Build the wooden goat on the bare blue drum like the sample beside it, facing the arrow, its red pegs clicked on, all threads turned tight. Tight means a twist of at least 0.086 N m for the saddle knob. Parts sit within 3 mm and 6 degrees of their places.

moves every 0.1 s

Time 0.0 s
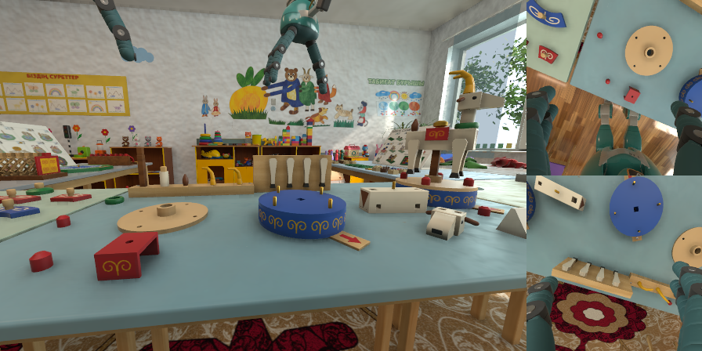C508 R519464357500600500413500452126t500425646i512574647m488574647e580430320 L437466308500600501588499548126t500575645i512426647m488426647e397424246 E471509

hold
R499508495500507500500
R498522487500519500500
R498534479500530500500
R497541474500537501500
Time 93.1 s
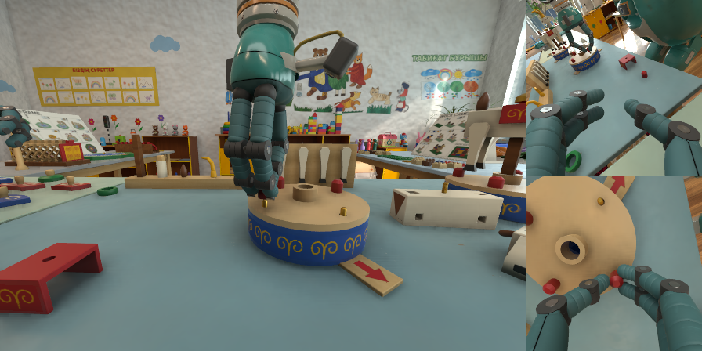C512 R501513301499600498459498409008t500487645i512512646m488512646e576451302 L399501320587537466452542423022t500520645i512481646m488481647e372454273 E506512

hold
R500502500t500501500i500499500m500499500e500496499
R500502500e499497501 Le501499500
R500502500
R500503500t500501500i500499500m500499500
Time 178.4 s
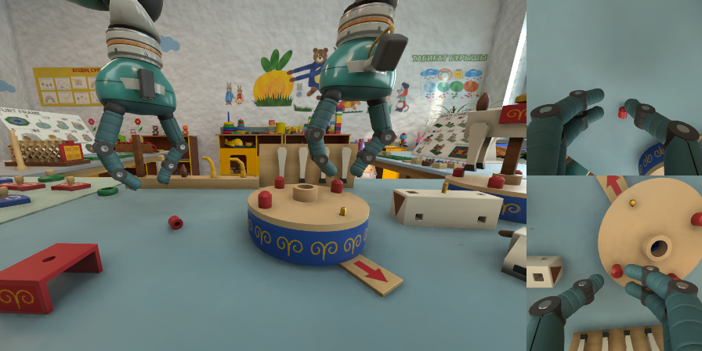C512 R528510315495600505400495503023t500479646i512519647m488520647e603451290 L461514317499600498576502565022t500520646i512481646m488481647e392441293 E506512

L526508490499533500500e521501518
L518513494500523500500
L509519497500512500500
L503514498499505500500
hold
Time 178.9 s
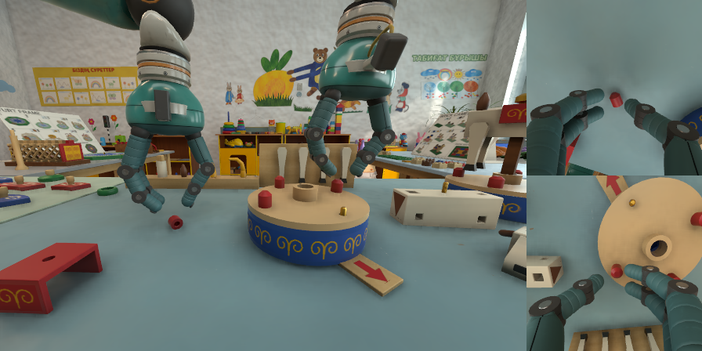C512 R528510315495600505400495503023t500479646i512519647m488520647e603451290 L469521313497600498595504532022t500520646i512481646m488481647e400444301 E506512

hold
hold
R499503500498500499500t500503499i500498499m500498499
R498507501497500497500t500506498i500496499m500496499
R498509501497500497500t500502499i500499500m500499500
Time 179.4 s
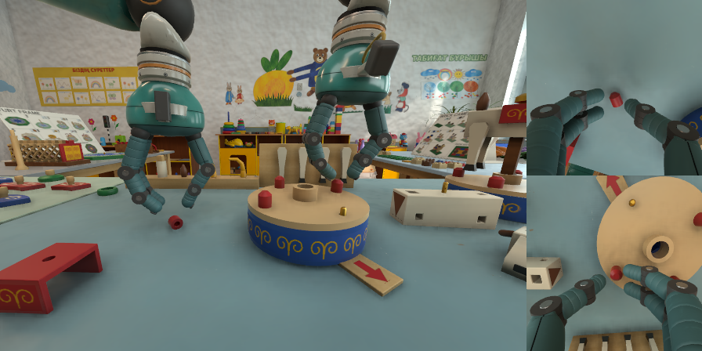C512 R528512315498600502400497503017t500483645i512517646m488518646e601451291 L469521313497600498595504532022t500520646i512481646m488481647e400444301 E506512

R499508501498500497500t500504499i500497500m500497500
R500505500t500497501i500501501m500501501
hold
Rt500497501
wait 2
R499500501
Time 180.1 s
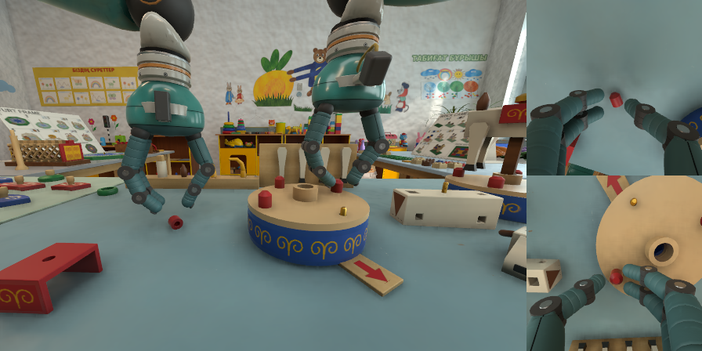C512 R527513315500600500400500503020t500481645i512518647m488518647e599452293 L469521313497600498595504532022t500520646i512481646m488481647e400444301 E506512

Rt500504500i500496500m500495500
Ri500495500
R500499500t500505500i500495500m500494500
Rt500505500i500495500m500494500
Rt500504500i500496500
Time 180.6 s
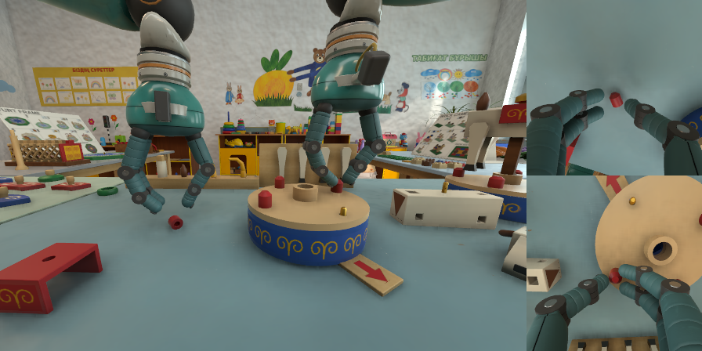C512 R527513315500600500400499503009t500486645i512513647m488512647e599452293 L469521313497600498595504532022t500520646i512481646m488481647e400444301 E506512

Rt500503499i500497499m500497499
Rt500510495i500491496m500491496
Rt500503499i500497499m500497499
R500501500t500503499i500497499m500497499
R500507500
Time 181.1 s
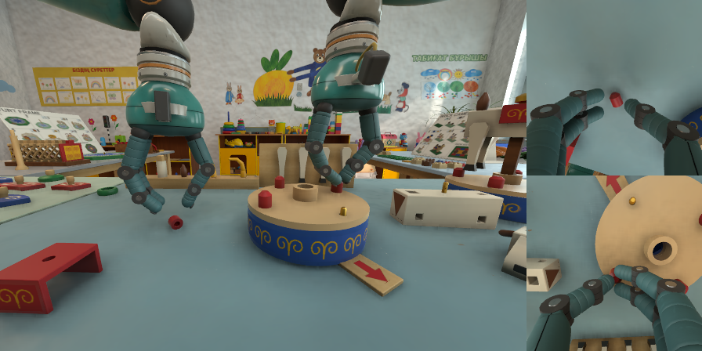C512 R527513315499600501400499503000t500491644i512508646m488507645e599452293 L469521313497600498595504532022t500520646i512481646m488481647e400444301 E506512

R500512500
R500511500
hold
R501510500
R501509500i500499500
Rt500501500
Rt500499500i500501500m500501500 L500500501
Rt500497500i500502500m500502500
